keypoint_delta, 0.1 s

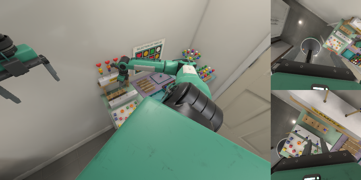R -112 590 581, -20 98 6, 27 0 96, 30. L -323 249 229, 0 100 0, 59 0 80, 110. Camera 775, 0 75 66, 100 0 0

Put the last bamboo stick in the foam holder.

R494496509495501511511501505 L500500500
